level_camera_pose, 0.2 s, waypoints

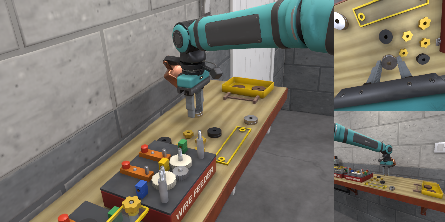R 50 402 853, 0 100 0, -55 0 -83, 41. Camera 1350, -4 42 91, 100 9 0
R512600463500600500445500417041

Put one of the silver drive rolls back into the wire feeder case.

R509588452500600500445500417031
